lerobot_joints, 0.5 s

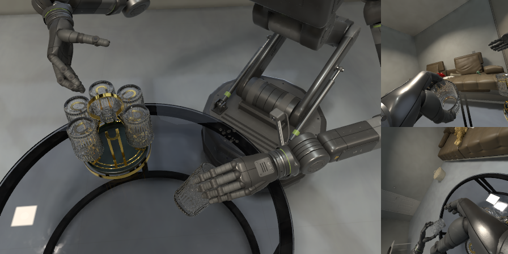R joints 61 35 -17 83 98 -70 54, 638 -158 379, -20 97 -10, 91 15 -39, 95, tips 15 -8 124, 21 102 126, 4 102 125, -12 103 122, -27 98 106. L joints 30 42 -29 103 43 -5 25, 612 162 208, 53 -61 -59, -74 2 -68, 70, tips 15 -7 125, 21 -92 126, 3 -92 125, -13 -88 122, -27 -89 109. Torso joints 91. Camera 931 373 835, -49 -42 -76, -65 76 0
{"right_j1.pos": 61.3, "right_j2.pos": 34.6, "right_j3.pos": -16.7, "right_j4.pos": 83.3, "right_j5.pos": 97.8, "right_j6.pos": -69.9, "right_j7.pos": 53.9, "right_grip.pos": 99, "right_thumb_x.pos": 14.7, "right_thumb_y.pos": -8.3, "right_thumb_z.pos": 124.1, "right_index_x.pos": 20.9, "right_index_y.pos": 101.9, "right_index_z.pos": 125.5, "right_middle_x.pos": 4.0, "right_middle_y.pos": 102.0, "right_middle_z.pos": 125.1, "right_ring_x.pos": -12.5, "right_ring_y.pos": 102.5, "right_ring_z.pos": 121.7, "right_little_x.pos": -27.3, "right_little_y.pos": 98.0, "right_little_z.pos": 105.6, "left_j1.pos": 30.3, "left_j2.pos": 42.1, "left_j3.pos": -28.5, "left_j4.pos": 103.5, "left_j5.pos": 43.4, "left_j6.pos": -5.5, "left_j7.pos": 24.8, "left_grip.pos": 73, "left_thumb_x.pos": 15.0, "left_thumb_y.pos": -7.2, "left_thumb_z.pos": 124.9, "left_index_x.pos": 21.0, "left_index_y.pos": -92.4, "left_index_z.pos": 125.7, "left_middle_x.pos": 3.2, "left_middle_y.pos": -91.8, "left_middle_z.pos": 125.1, "left_ring_x.pos": -12.5, "left_ring_y.pos": -87.8, "left_ring_z.pos": 121.6, "left_little_x.pos": -27.2, "left_little_y.pos": -89.2, "left_little_z.pos": 109.2, "t1.pos": 90.6}

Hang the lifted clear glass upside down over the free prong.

{"right_j1.pos": 66.5, "right_j2.pos": 29.4, "right_j3.pos": -17.4, "right_j4.pos": 70.8, "right_j5.pos": 105.6, "right_j6.pos": -80.4, "right_j7.pos": 42.8, "right_grip.pos": 99, "right_thumb_x.pos": 14.8, "right_thumb_y.pos": -8.9, "right_thumb_z.pos": 124.0, "right_index_x.pos": 21.6, "right_index_y.pos": 101.9, "right_index_z.pos": 125.5, "right_middle_x.pos": 4.0, "right_middle_y.pos": 102.2, "right_middle_z.pos": 125.1, "right_ring_x.pos": -12.5, "right_ring_y.pos": 102.4, "right_ring_z.pos": 121.7, "right_little_x.pos": -28.2, "right_little_y.pos": 101.2, "right_little_z.pos": 103.5, "left_j1.pos": 36.2, "left_j2.pos": 39.2, "left_j3.pos": -40.2, "left_j4.pos": 102.4, "left_j5.pos": 38.4, "left_j6.pos": 16.3, "left_j7.pos": 21.8, "left_grip.pos": 57, "left_thumb_x.pos": 16.3, "left_thumb_y.pos": -37.1, "left_thumb_z.pos": 121.1, "left_index_x.pos": 20.3, "left_index_y.pos": -78.4, "left_index_z.pos": 126.8, "left_middle_x.pos": 3.8, "left_middle_y.pos": -79.6, "left_middle_z.pos": 124.2, "left_ring_x.pos": -12.5, "left_ring_y.pos": -87.8, "left_ring_z.pos": 121.6, "left_little_x.pos": -27.2, "left_little_y.pos": -89.9, "left_little_z.pos": 108.9, "t1.pos": 90.6}
